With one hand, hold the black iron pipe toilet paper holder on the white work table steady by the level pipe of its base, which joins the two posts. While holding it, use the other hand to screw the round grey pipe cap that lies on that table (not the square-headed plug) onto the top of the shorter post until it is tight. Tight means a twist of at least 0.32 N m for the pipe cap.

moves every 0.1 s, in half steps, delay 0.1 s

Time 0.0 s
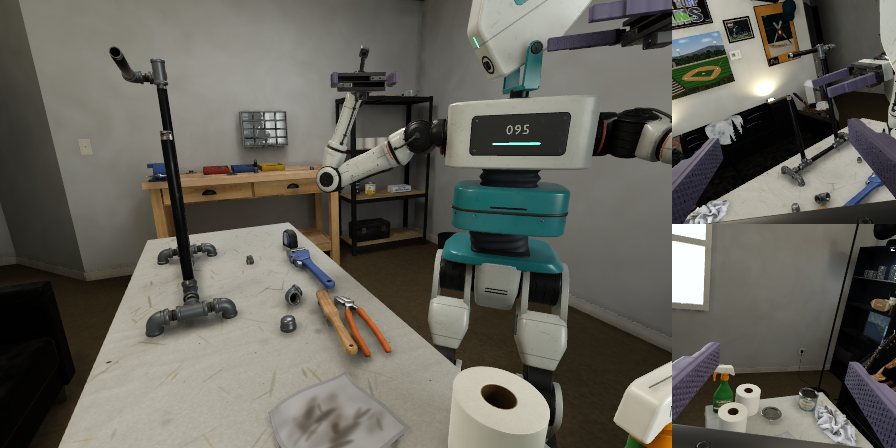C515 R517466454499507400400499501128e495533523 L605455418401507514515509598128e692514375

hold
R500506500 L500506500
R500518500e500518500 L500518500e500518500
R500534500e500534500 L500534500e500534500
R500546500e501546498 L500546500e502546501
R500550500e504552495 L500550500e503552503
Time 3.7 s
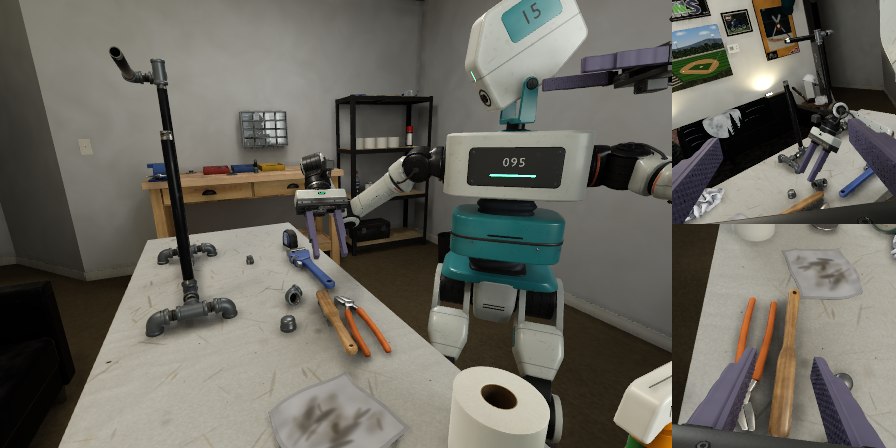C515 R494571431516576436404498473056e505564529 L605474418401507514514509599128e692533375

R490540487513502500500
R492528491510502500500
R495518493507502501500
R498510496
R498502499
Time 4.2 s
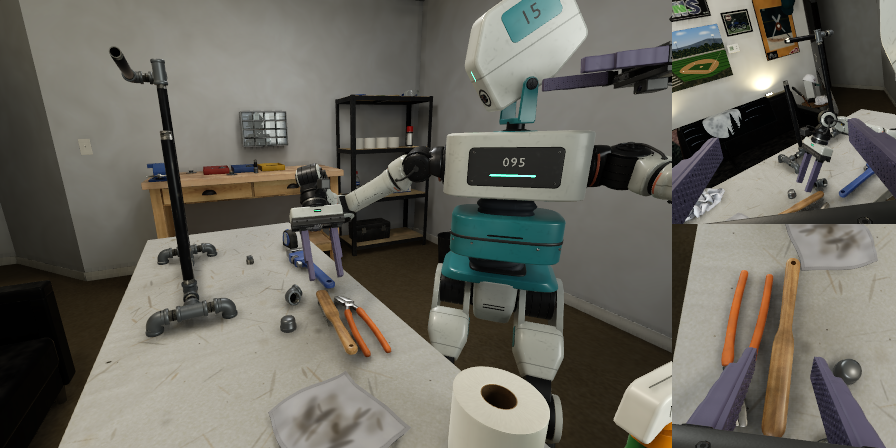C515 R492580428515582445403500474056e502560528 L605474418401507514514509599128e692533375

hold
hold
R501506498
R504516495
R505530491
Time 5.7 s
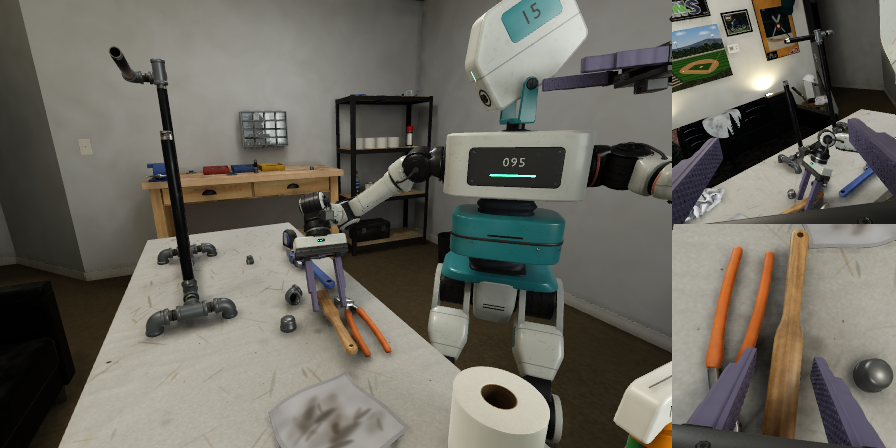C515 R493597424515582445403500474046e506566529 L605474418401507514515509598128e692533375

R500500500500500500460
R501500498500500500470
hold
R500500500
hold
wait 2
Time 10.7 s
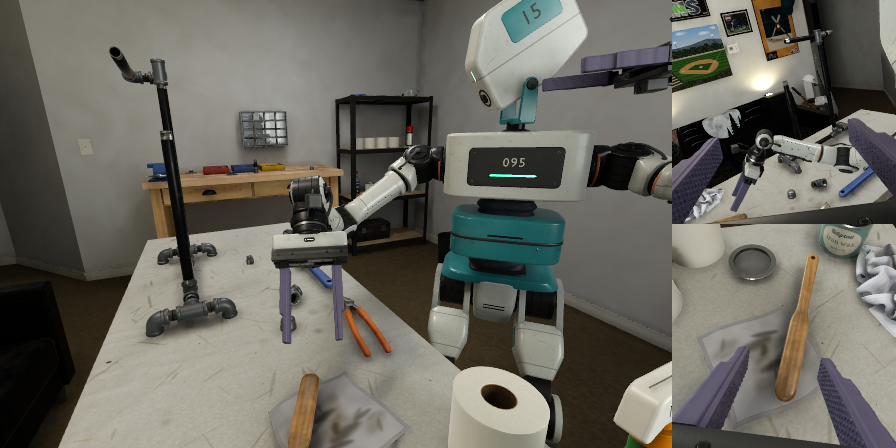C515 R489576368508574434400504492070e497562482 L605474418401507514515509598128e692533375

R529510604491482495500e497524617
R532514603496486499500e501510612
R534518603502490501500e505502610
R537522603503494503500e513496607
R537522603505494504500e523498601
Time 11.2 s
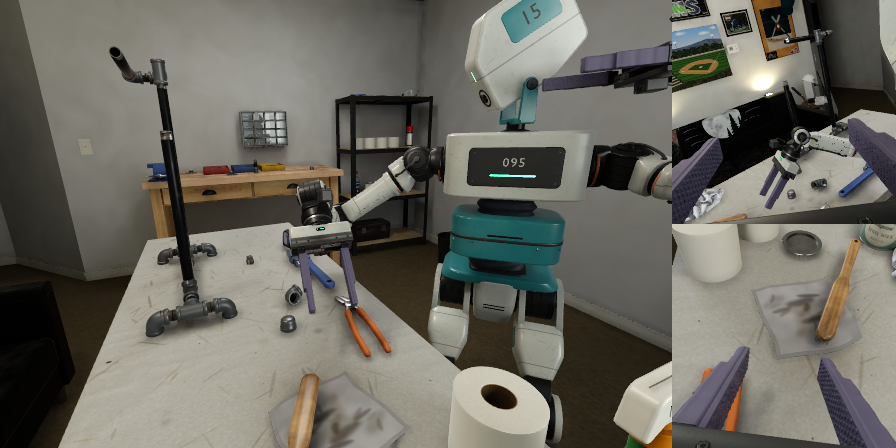C515 R498579397517570431402503480070e499565513 L605474418401507514515509598128e692533375

R536522602506494505500e533504592
R532522591506494505500
R525518577506496502500
R518514556504498501500
R512510536
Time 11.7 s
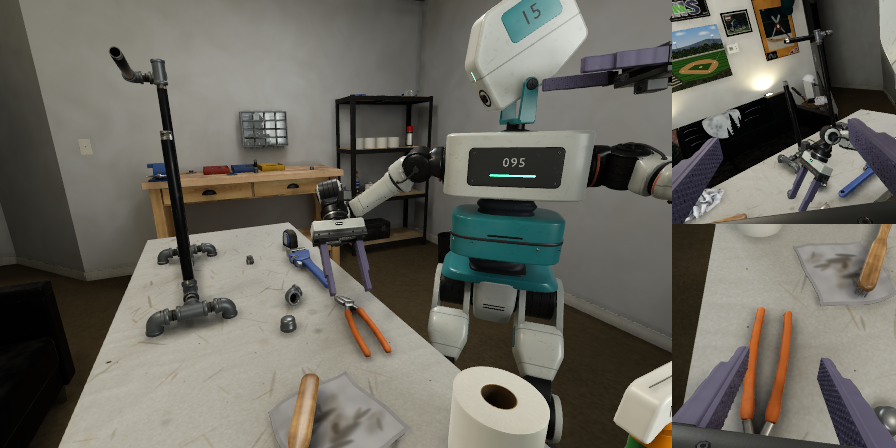C515 R506584419516573434403500476070e508566530 L605474418401507514515509598128e692533375

R506506518
hold
hold
hold
R501506496
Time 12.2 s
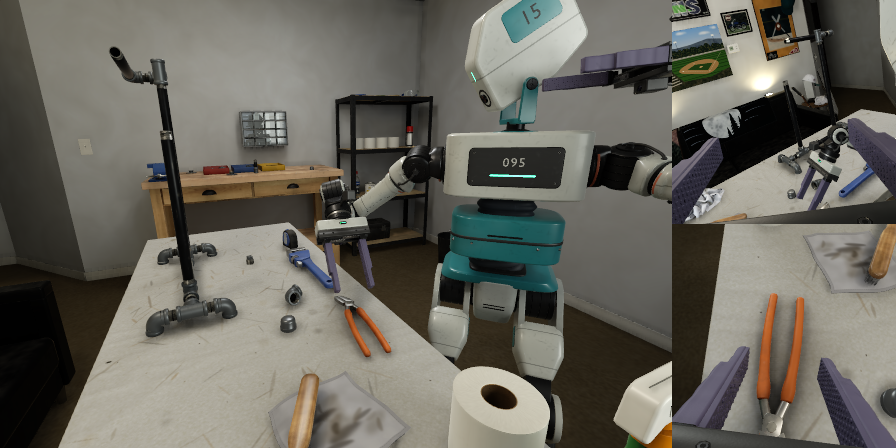C515 R508585424517574435403500475070e511568534 L605474418401507514515509598128e692533375

R502516491
R505526488
R507536482
R508540481
R507542482
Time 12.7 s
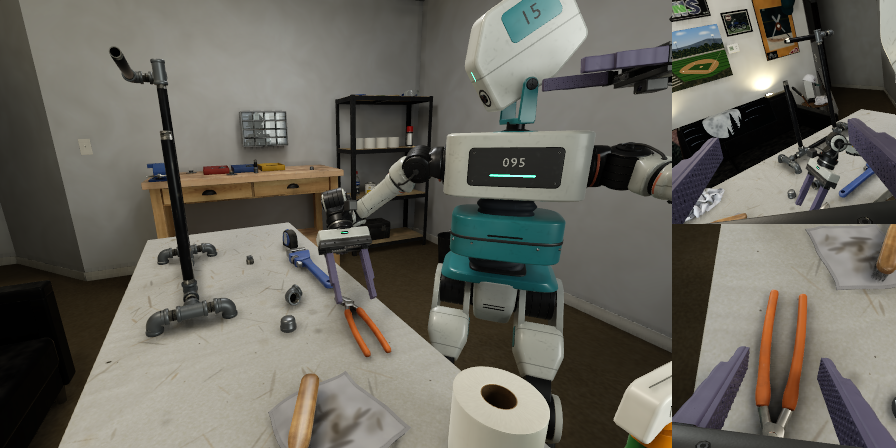C515 R509593420517574435403500475070e512570533 L605474418401507514514509599128e692533375

R503536487
R502530491
R502524494
R503520497500498500460
R500512497500500500460
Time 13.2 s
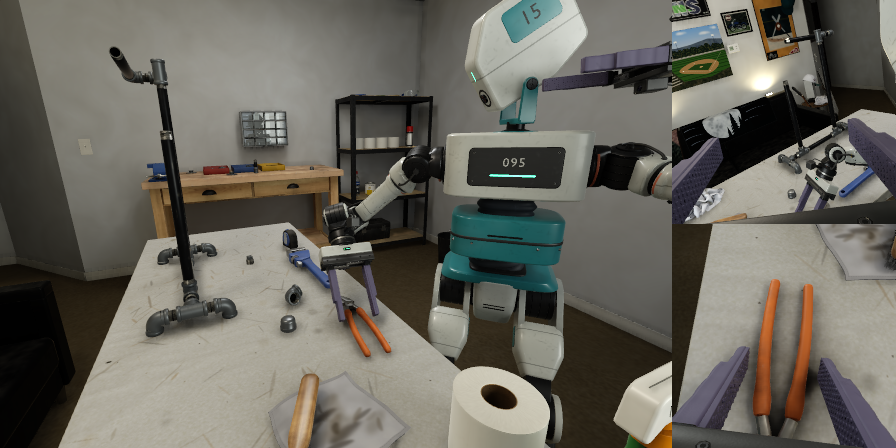C515 R510600418517574435403500475070e514572532 L605474418401507514514509598128e692533375

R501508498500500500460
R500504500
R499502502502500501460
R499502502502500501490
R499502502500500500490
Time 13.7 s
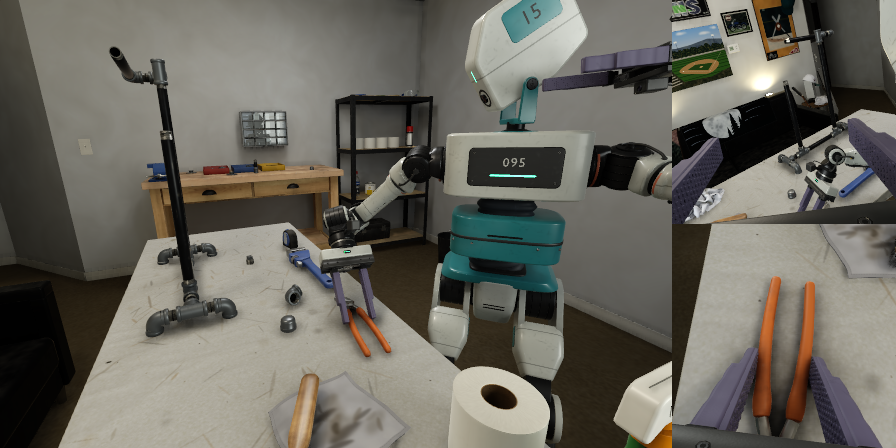C515 R510602418517574435403500475053e514572532 L605474418401507514514509598128e692533375

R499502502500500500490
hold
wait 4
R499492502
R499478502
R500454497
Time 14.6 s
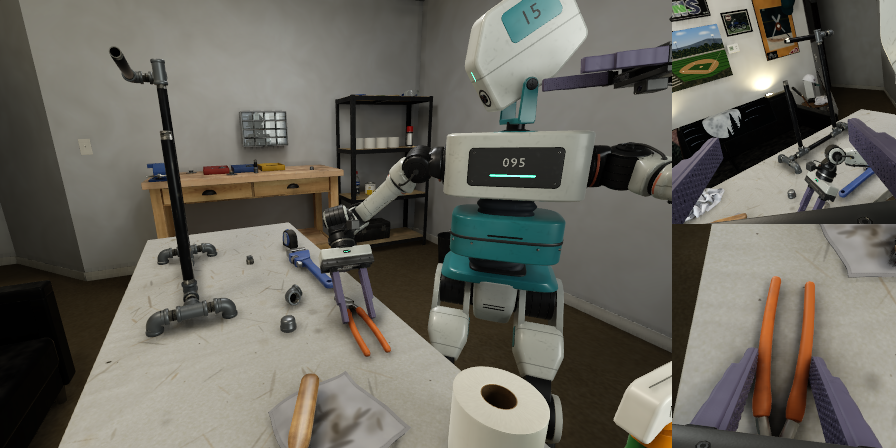C515 R510600418517575436403500475053e513571532 L605474418401507514515509598128e692533375

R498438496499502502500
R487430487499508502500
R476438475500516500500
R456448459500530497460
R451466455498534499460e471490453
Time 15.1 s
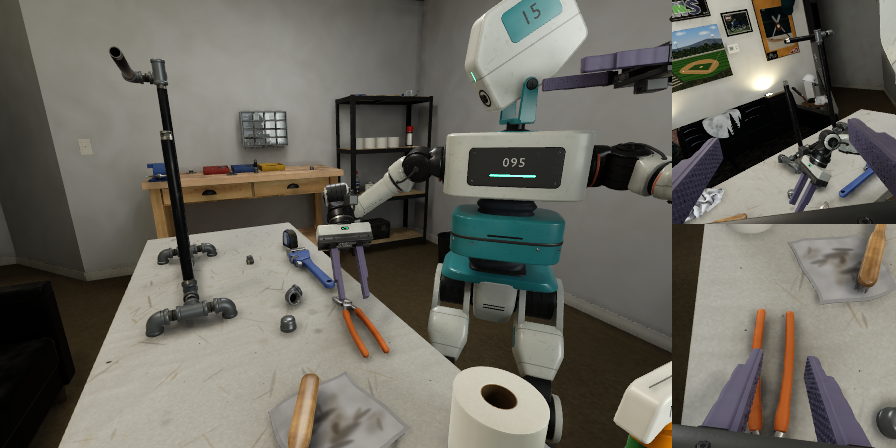C515 R506585414510575434401500484043e506567527 L605474418401507514514509598128e692533375

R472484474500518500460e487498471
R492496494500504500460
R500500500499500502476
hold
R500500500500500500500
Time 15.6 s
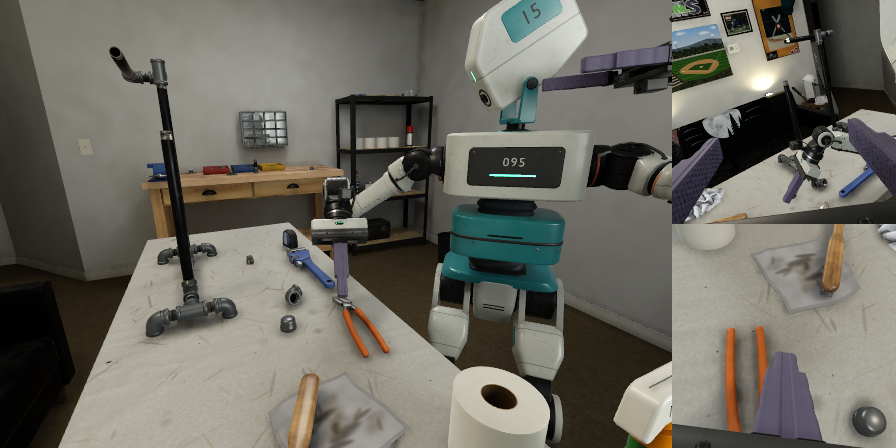C515 R501581409502574433400500496000e502566521 L605474418401507514514509598128e692533375

hold
R500500500500500500540
R502502504500498500540
R507504511500494500540
R513508521500490500540
R520510532500484500540
R524512540500480500540
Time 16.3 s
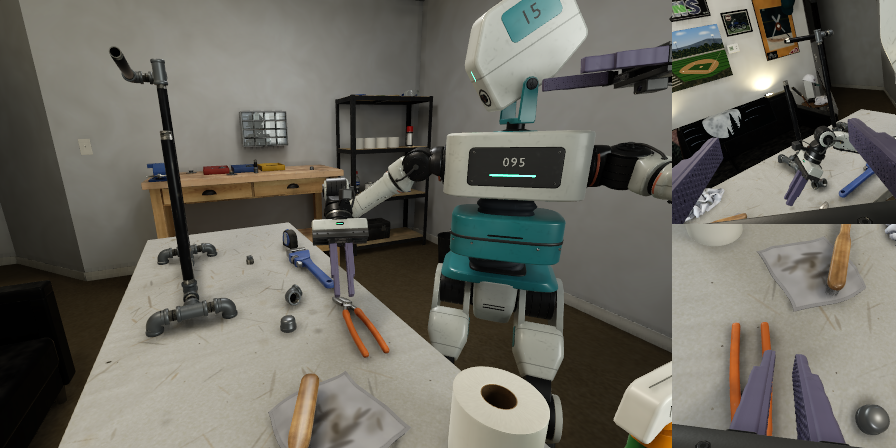C515 R503583413506574433400500491040e505566525 L605474418401507514515509598128e692533375

R524514540500480500524
R522514533500482500500
R515510523500488500500
R507504514501494498500
hold
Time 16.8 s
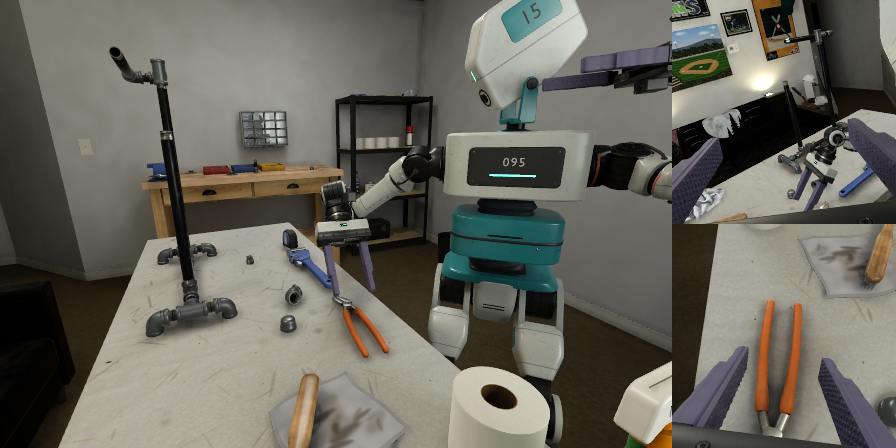C515 R508585421516574435403500476072e510568532 L605474418401507514515509598128e692533375

hold
R500502500
R500508497
R502516494
R502526491
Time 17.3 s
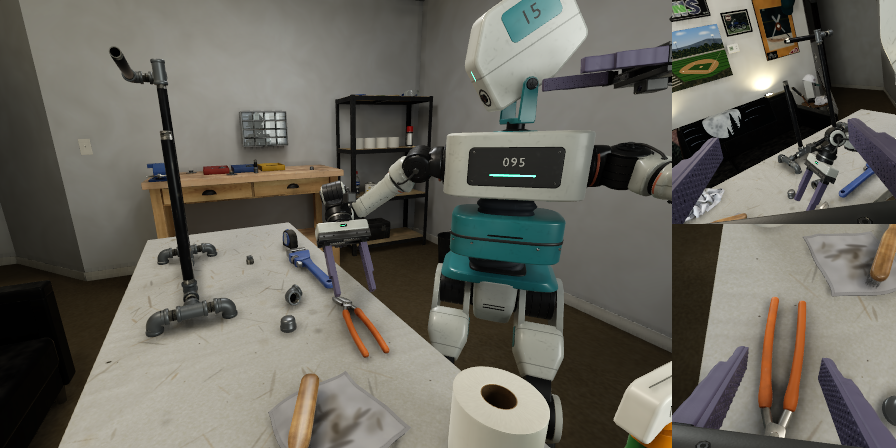C515 R508587421517574435403500475072e510568532 L605474418401507514515509598128e692533375

R502536488500498500500
R500542487
R502542488
R502536491
R502528494
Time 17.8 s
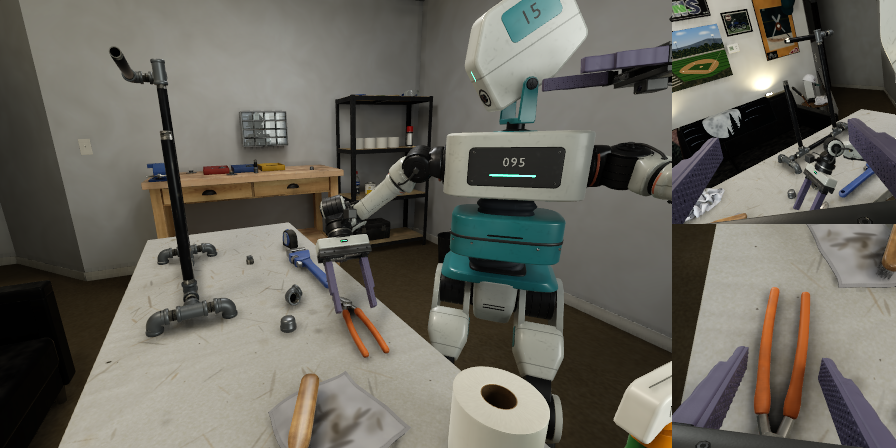C515 R509597418518574435403500474072e513571531 L605474418401507514514509598128e692533375

R501524496
R501518496500500500460
R503512497500500500460
R501508498500500500460
R500504500500500500460
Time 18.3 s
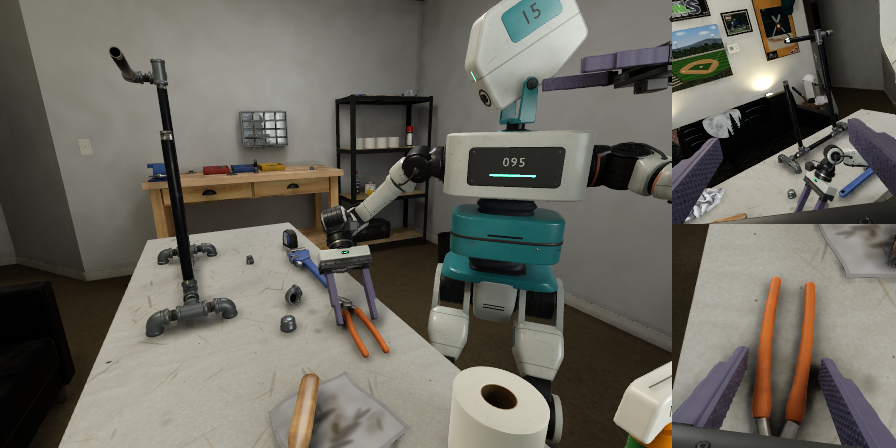C515 R509602417518574435403500474066e514572531 L605474418401507514514509598128e692533375

R500502500502500501490
R500502500502500501490
R500502500500500500490
hold
hold
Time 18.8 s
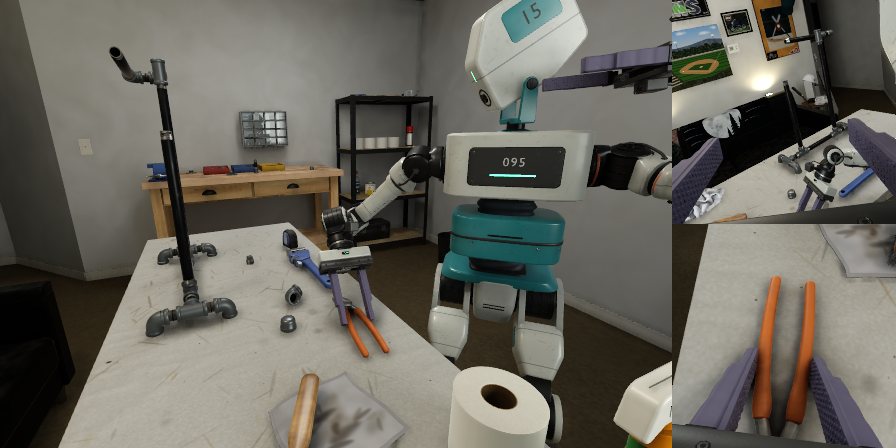C515 R509602417517574435403500474053e514572531 L605474418401507514515509598128e692533375

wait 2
R500498500
R500492500
R500478500
R498460499
R495446496500502500500
R491438492500506500500
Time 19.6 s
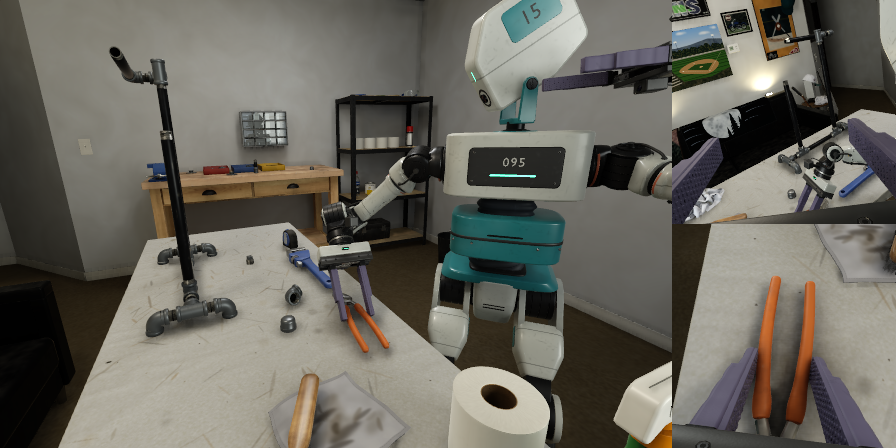C515 R509597417517575436403500475053e510570530 L605474418401507514515509598128e692533375

R478438479497516500500
R464446465497526500500e473490460
R444460449500536500500e470494445
R428470436500546500500
R422478431497552500500
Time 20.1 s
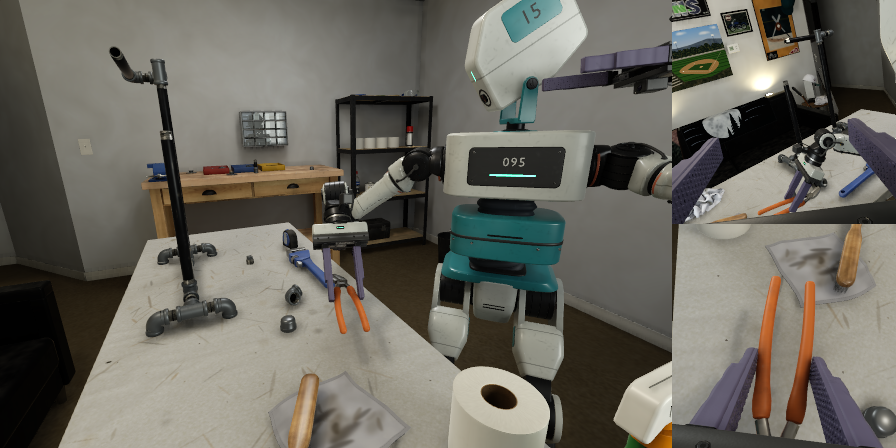C515 R498583408501575434400500498053e502566517 L605474418401507514514509599128e692533375

R421480430497554500500
R421484430497554500500e497512399
R418488430497556500500
R419496431497556500500
R422500431499554502500e507488397
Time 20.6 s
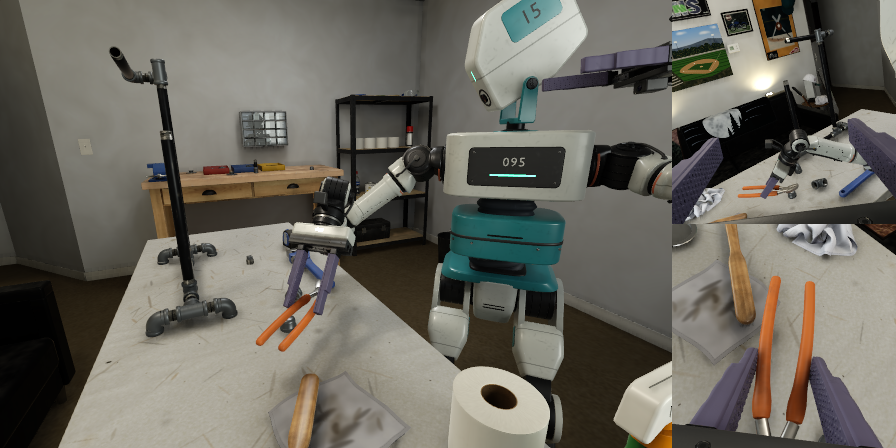C515 R476579389468575442413500549053e500567489 L605474418401507514514509599128e692533375

R424508432500554500500e499466403
R425514434500554500500e498452408
R425516436499552502500e504444407
R429516439499550502500e516438402
R441520446499544502500e525438409
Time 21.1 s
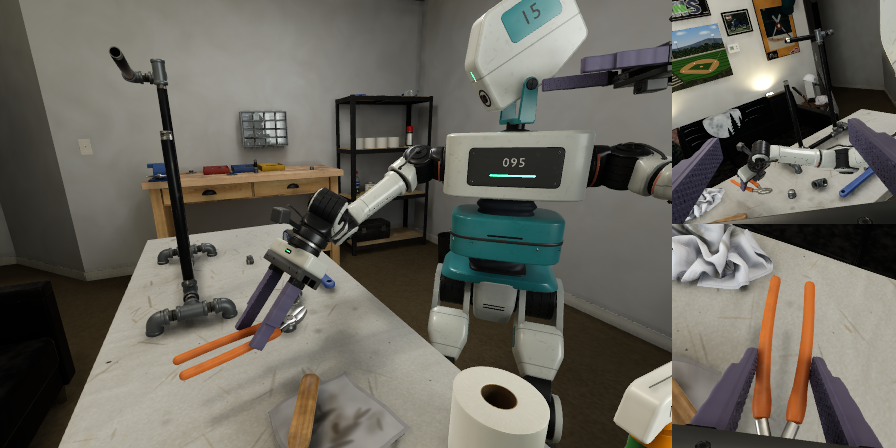C515 R454583371443575467449500586053e502554461 L605474418401507514514509599128e692533375

R451526455499536502500e533442416
R464538468499526502500e535454433
R478548477499518502500e533466450
R489554488499510502500e525484469
R497554495e515498484
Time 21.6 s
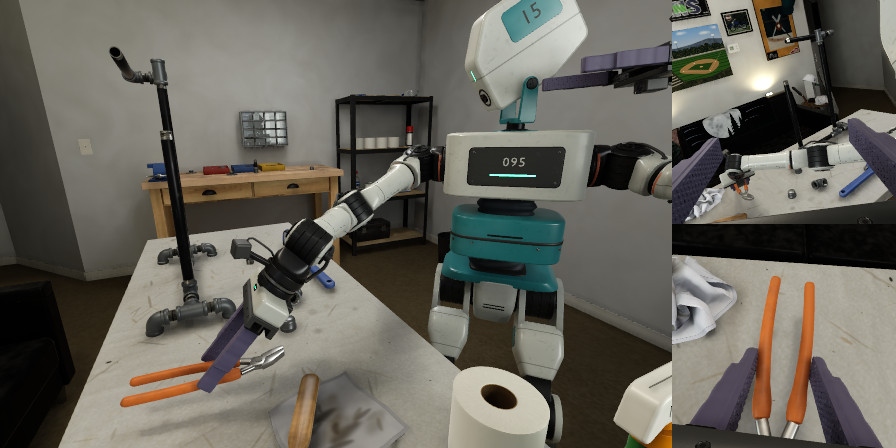C515 R443592362435574484475500597053e510542444 L605474418401507514514509599128e692533375

R501548498e508506496
R503536500e508508496
R503520500e504502498
R503510500e500498500
hold
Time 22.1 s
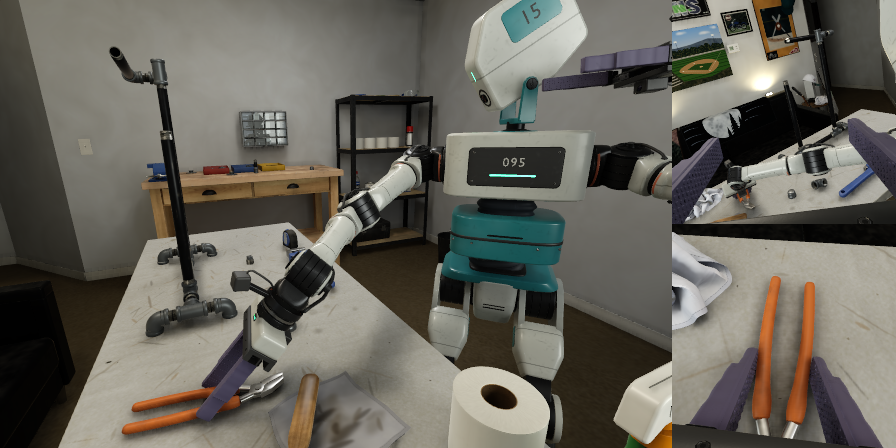C515 R443602361435574484475500597053e512542443 L605474418401507514514509598128e692533375

hold
R502502501500500500516
R500500500
hold
R500498500
R502492501
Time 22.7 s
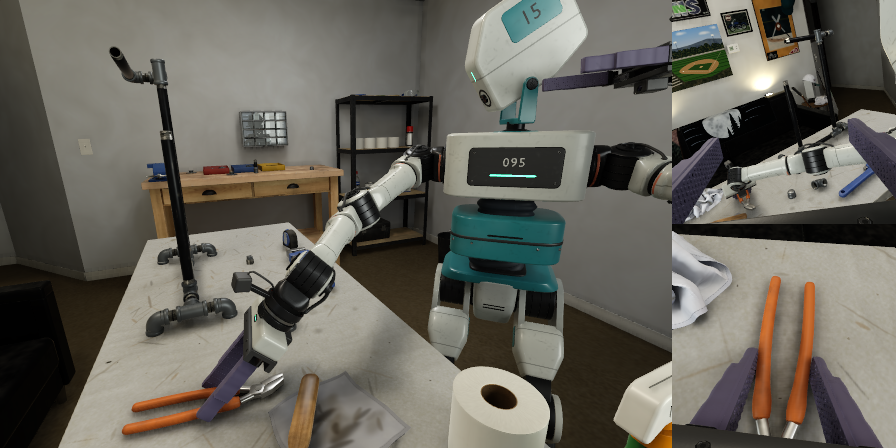C515 R443602361435574484475500597065e512542443 L605474418401507514515509598128e692533375

R504482501e486488507
R509466502e478478511
R510450503e474472520
R515438510500496497500e460466530
R519436521501490496497e449466546
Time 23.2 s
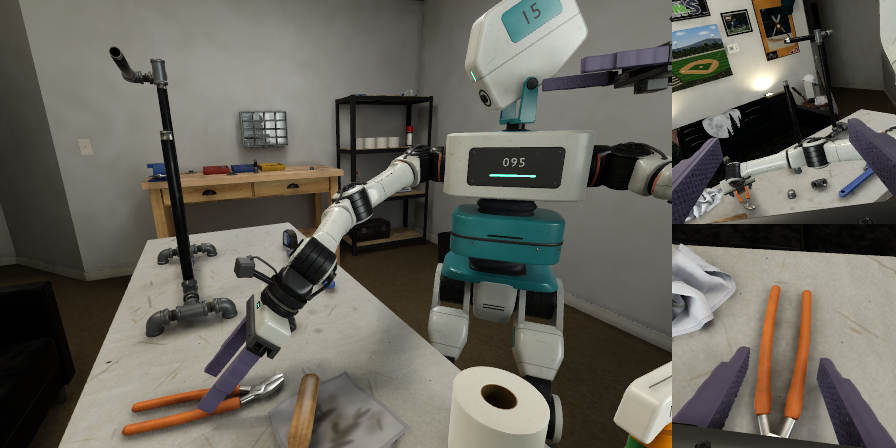C515 R445593362435574483475500597069e505536448 L605474418401507514515509598128e692533375

R522446539504478493500
R525462554505466488500
R526482573504454483500
R526496586505446481500
R526502594506440479500
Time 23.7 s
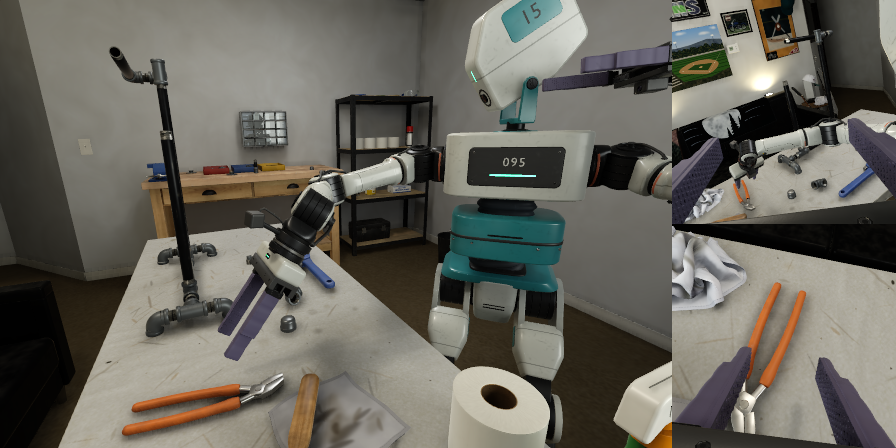C515 R452582376450581468447502585066e488533477 L605474418401507514515509598128e692534375

R529502597506440479500
R529502597504444483500
R527502600504448485497
R525502606502456491497
R522502609498464499497
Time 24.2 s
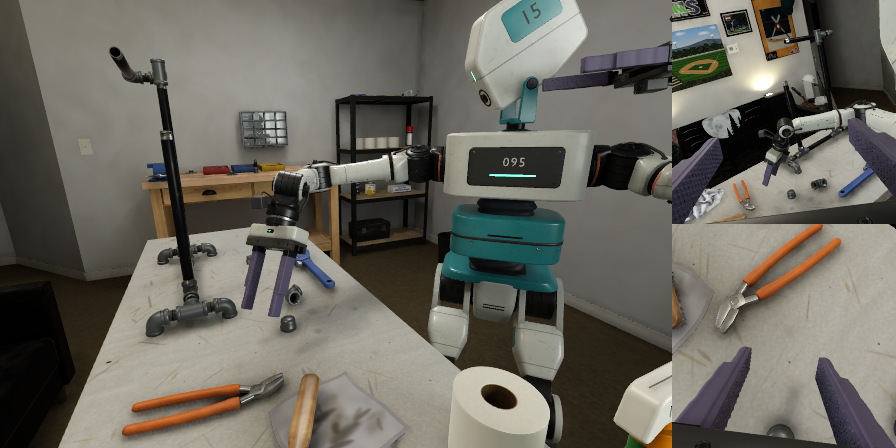C515 R460583403484587454413509548066e485527511 L605474418401507514515509598128e692533375

R521504610496472505500
R518504610495478506500
R517504612495480509500e552440607
R517504612494482511500e563446600
R515502598494484508500
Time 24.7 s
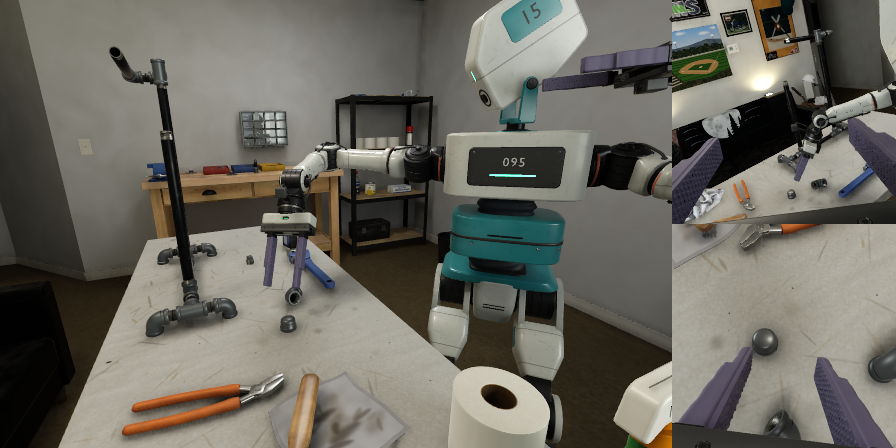C515 R466584434490585448404504526063e498512542 L605474418401507514515509598128e692533375

R512502583495488506500
R510504560498490506500
R507502539
R502502517500496500500
R499502504
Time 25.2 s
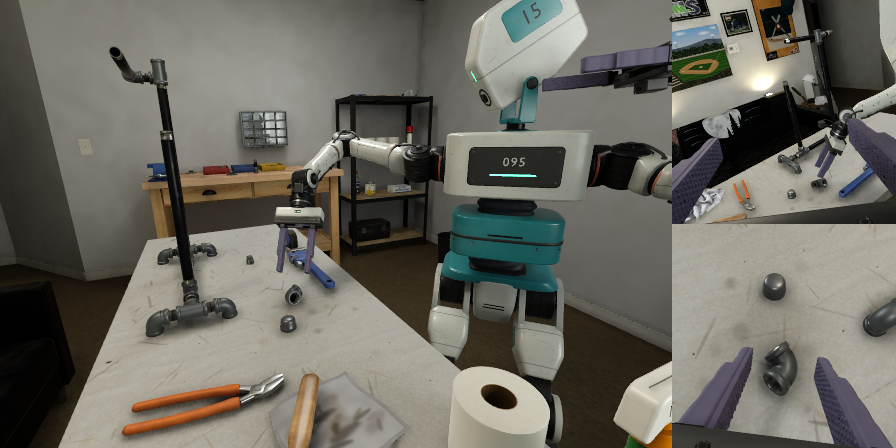C515 R469585451490582444402500517063e508506553 L605474418401507514515509598128e692533375

hold
hold
R500506497
R499516494500498500500
R499528489500496500500
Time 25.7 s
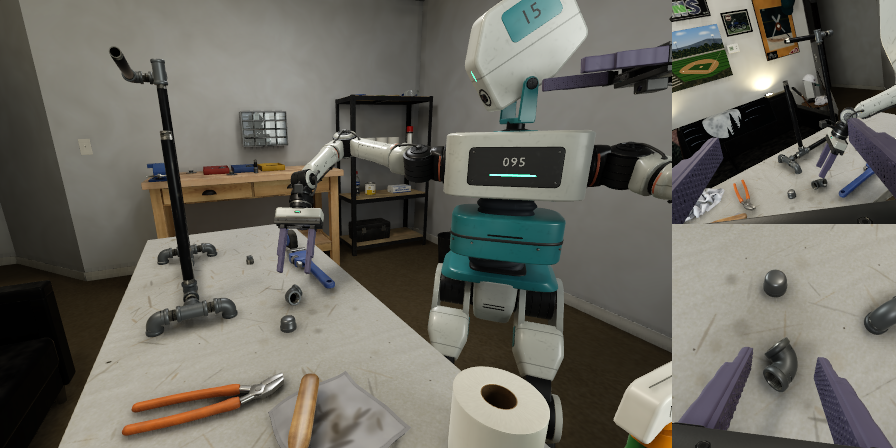C515 R469586451491582443401500516063e507507552 L605474418401507514514509598128e692533375

R499538486500496500500
R497542485500496500500
R499542486500496500500
R499538489500496500500
R499530492
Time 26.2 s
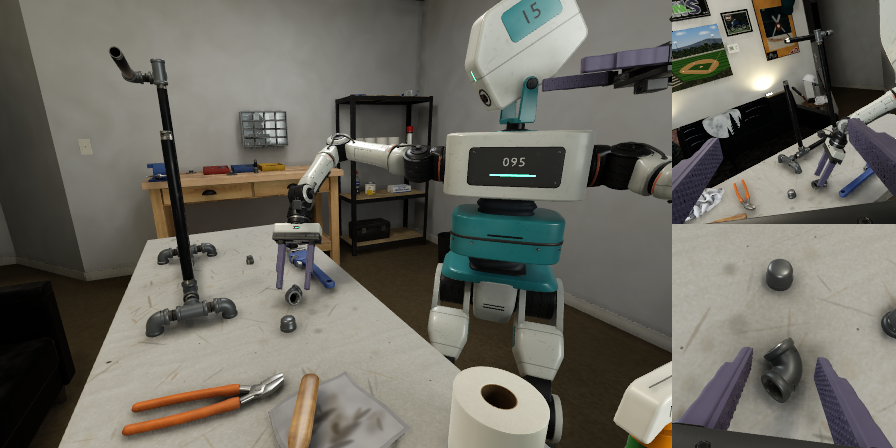C515 R468597447494582443401500512063e502510547 L605474418401507514514509599128e692533375

R499524494
R500518497500500500460
R500514500502500501460
R500508500500500500460
R501504498500500500460
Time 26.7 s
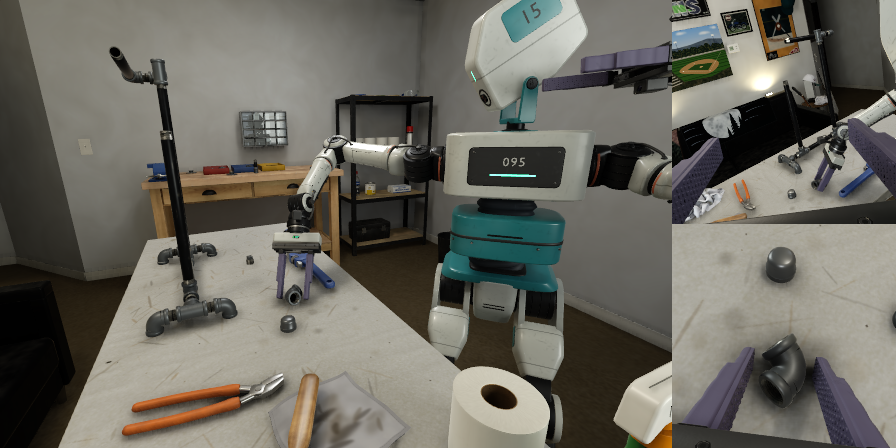C515 R468602446494582443401500511043e500511545 L605474418401507514514509598128e692533375

R498502499500500500460
R500502500500500500490
R500502500500500500490
R500502500500500500490
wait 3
R500498500
R502494501
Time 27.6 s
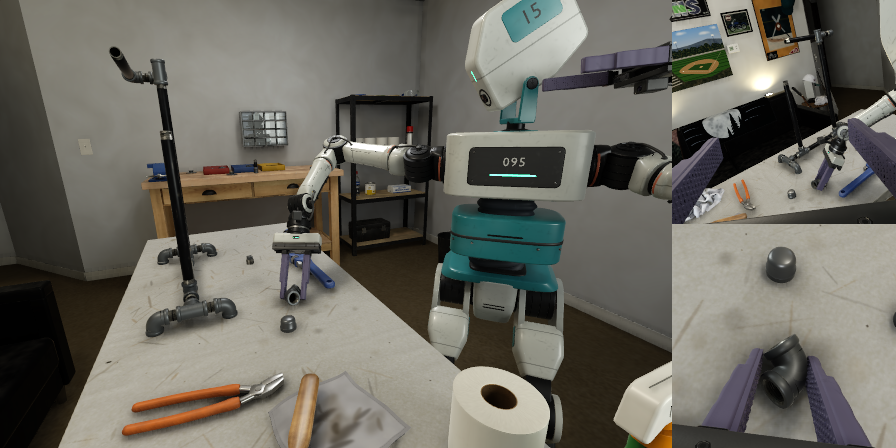C515 R468602446494582443401500511043e500511545 L605474418401507514515509598128e692533375

R506488505
R510484510
R516488518e518494520
R523492522
R522500523
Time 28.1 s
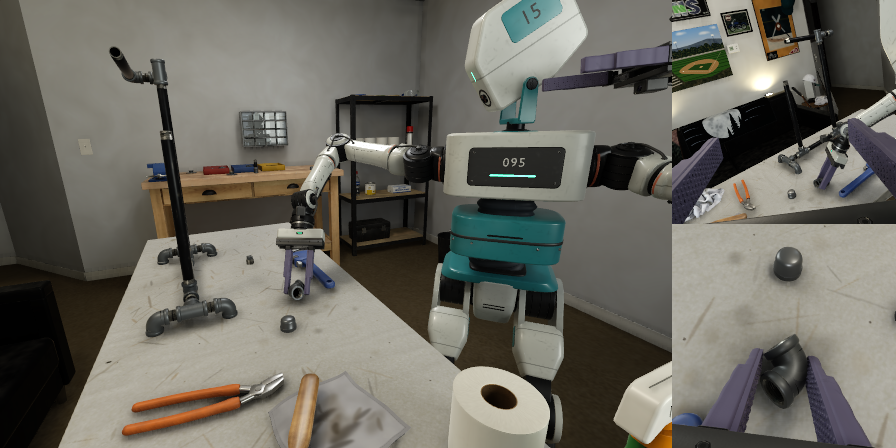C515 R471599449493582443401500511043e502509548 L605474418401507514515509598128e692533375

R519506521
R514510514
R506510508
R503510503
R501506498
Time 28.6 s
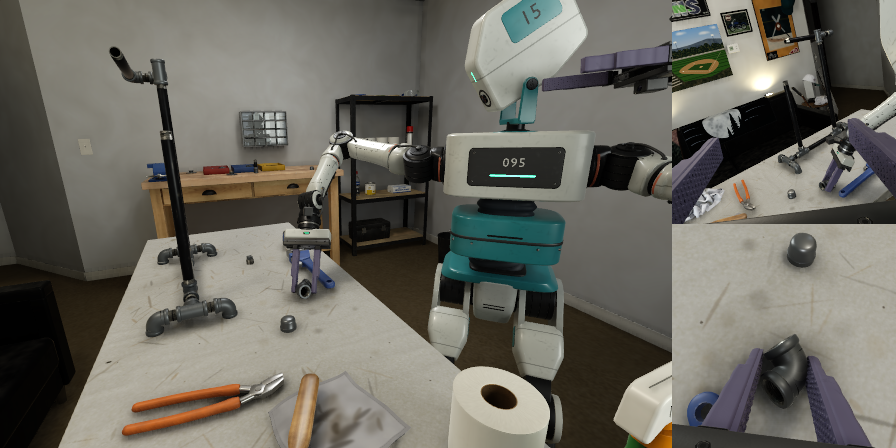C515 R475601453494582443401500511043e506507551 L605474418401507514515509598128e692533375

hold
R500500500
hold
hold
R500500500500500500517
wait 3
R499494502
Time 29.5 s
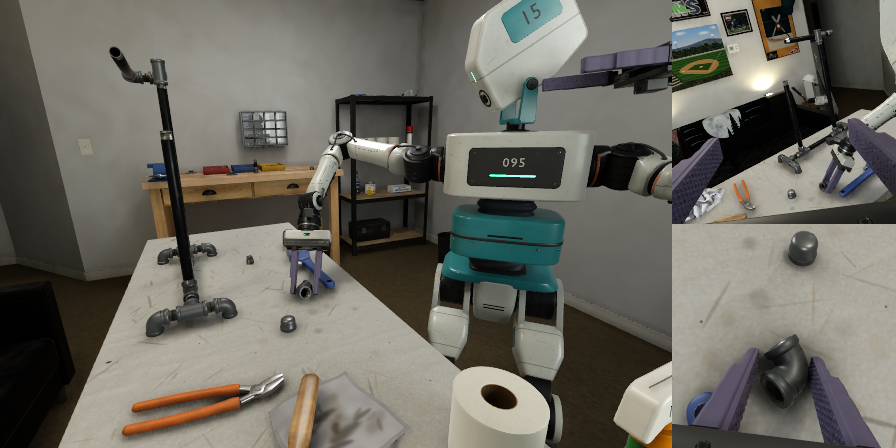C515 R475602453494582443401500511060e505507550 L605474418401507514515509598128e692533375

R500484503
R502472507
R502460507
R499448507
R499442502500500500495
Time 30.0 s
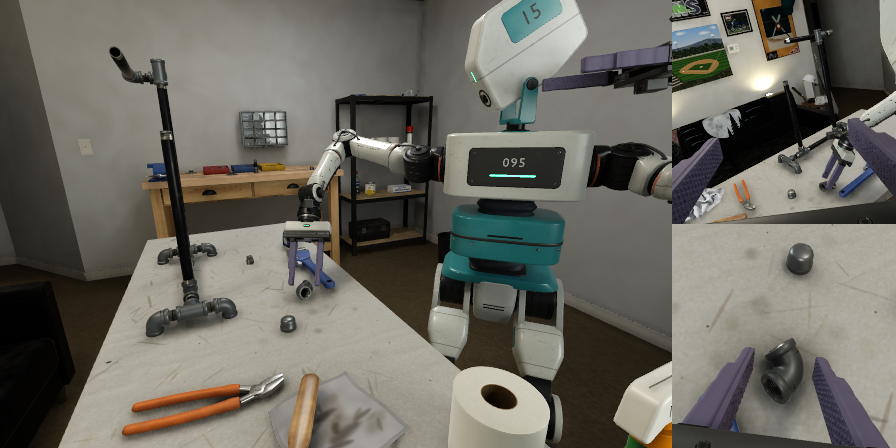C515 R475593455493582443401500511060e510505554 L605474418401507514515509598128e692533375

R498448483e503502503
R495460462500498500494e483510486
R489478437e459518464
R488494417500498500500e443528446
R485500405500498500500
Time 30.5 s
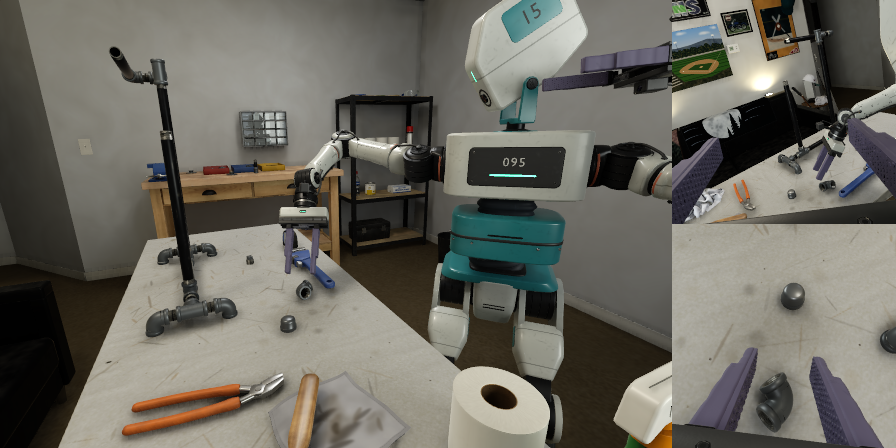C515 R473584442494582443401500510054e503508548 L605474418401507514514509598128e692533375

R485502405
R487502415500498500500
R489502429
R491502448
R495502468
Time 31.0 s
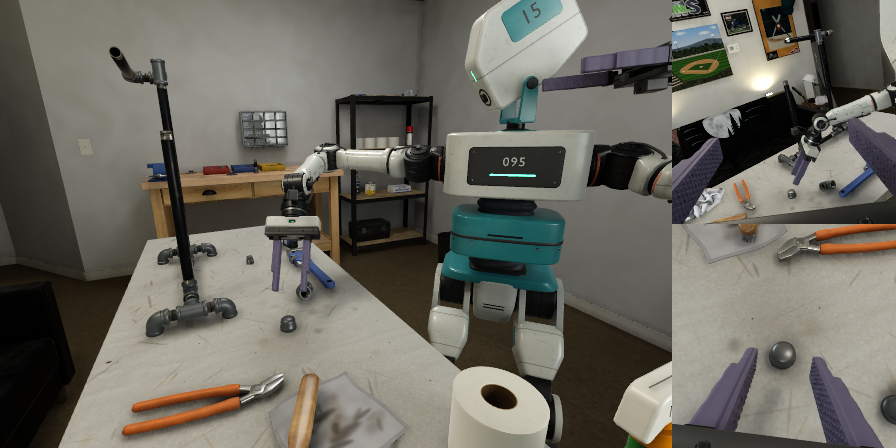C515 R469585421496582444400500508054e491518531 L605474418401507514514509599128e692533375

R497500485
R499498494
hold
R500500500
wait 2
R499502502
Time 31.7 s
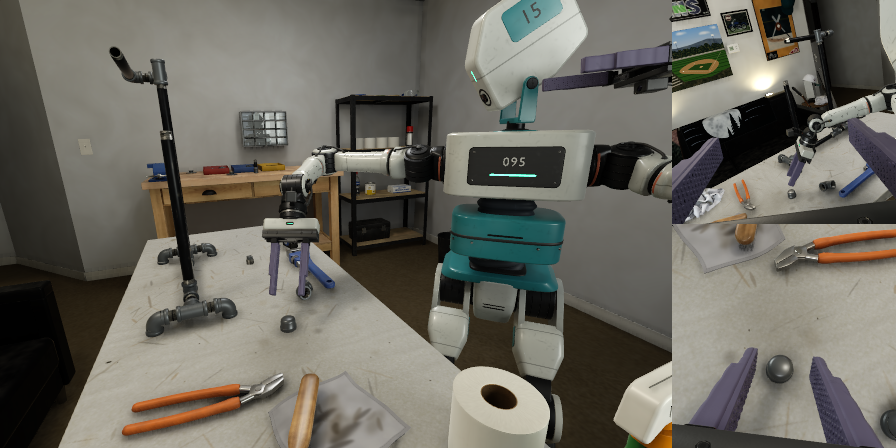C515 R469584418495582443400500509054e490519529 L605474418401507514515509598128e692533375

hold
R499500502
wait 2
R500500500
R500504500
R500512497
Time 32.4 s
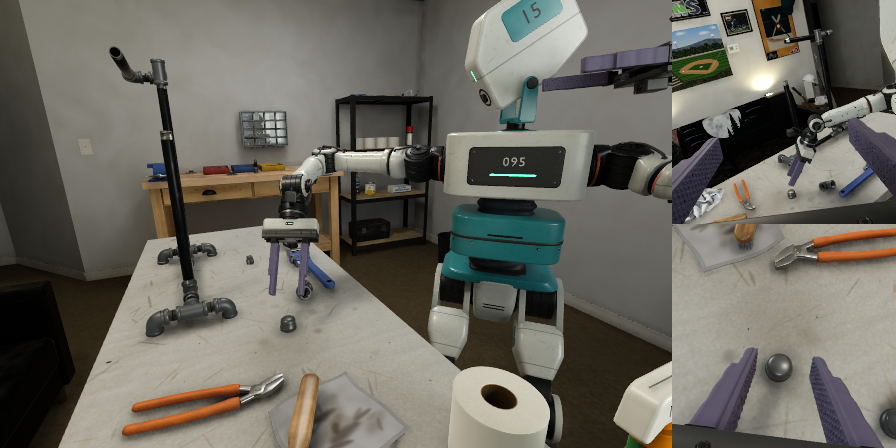C515 R469585419495582443400500509054e490519529 L605474418401507514515509598128e692533375

R501522493
R500534490
R500540490
R502544488
R499540489
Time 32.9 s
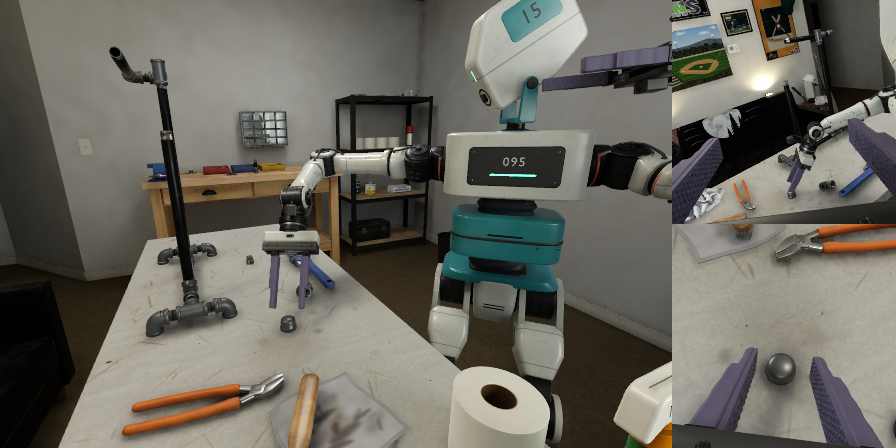C515 R469593416495582443400500509054e489521527 L605474418401507514515509598128e692533375

R499534492
R498526496
R500522497
R501516498500500500460
R501510498500500500460
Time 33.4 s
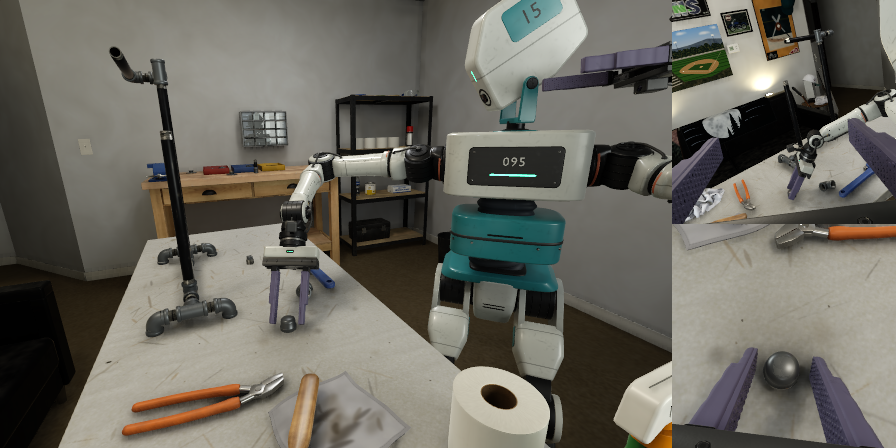C515 R469601415495582443400500509054e488524523 L605474418401507514514509598128e692533375

R498504499500500500460
R498502499
R500500500500500500460
R500500500499500502490
R500500500500500500490
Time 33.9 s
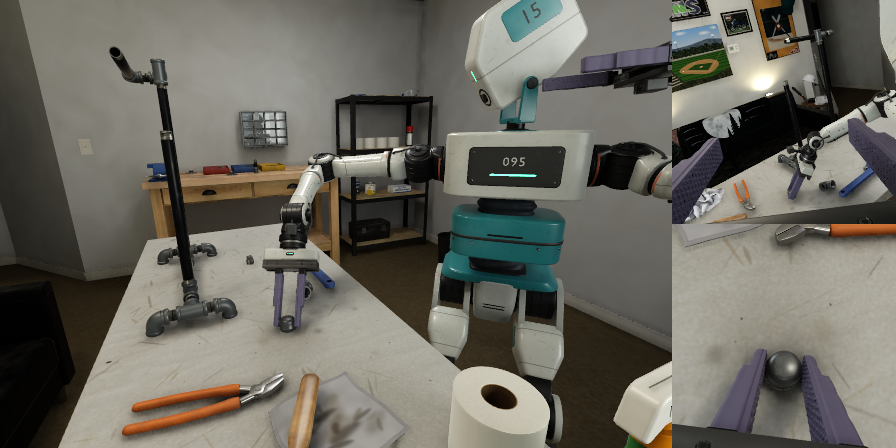C515 R469602414495582443400500509035e488524523 L605474418401507514515509598128e692533375

R500500500500500500490
hold
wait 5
R501500498
hold
hold
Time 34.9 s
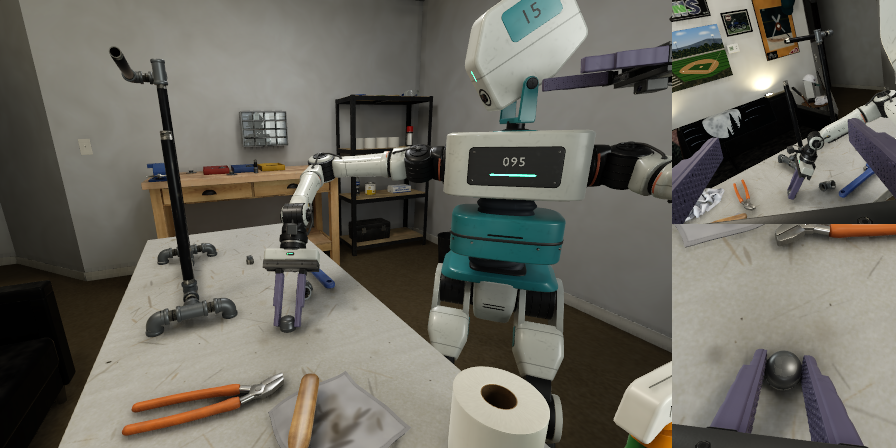C515 R469602414495582443400500509035e488524523 L605474418401507514515509598128e692533375

hold
R502494501
R503486505
R513482516
R526482532
R540486549
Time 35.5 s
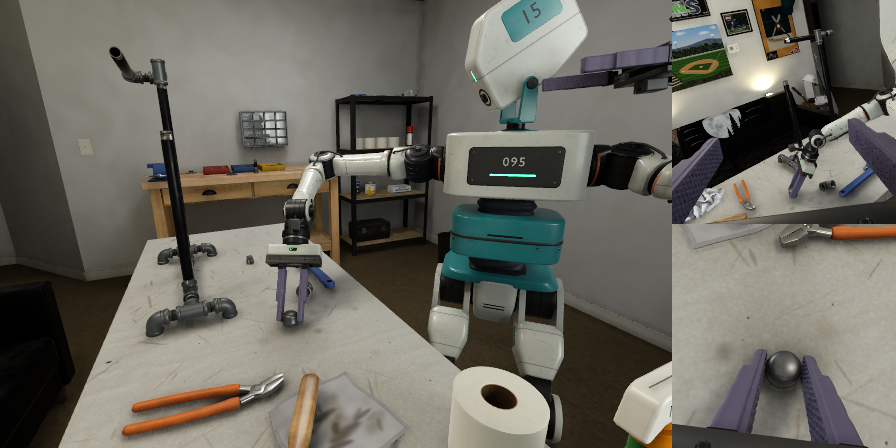C515 R471599417495582443400500509035e488522525 L605474418401507514515509598128e692533375

R552490563
R560496572e533458561
R561502573
R550508562
R539514547
